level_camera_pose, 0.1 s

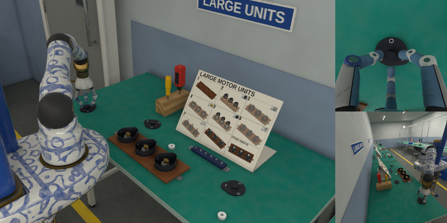R -413 833 1476, 0 100 -1, 71 1 71, 35, tips 0 -25 147, 22 13 146, -22 12 146. Base. Camera 871, 0 51 86, 100 -1 0
R397708619500600499571501571035t500500500i500500500m500500500 B500500500

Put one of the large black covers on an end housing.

R397710619500600499570501571034
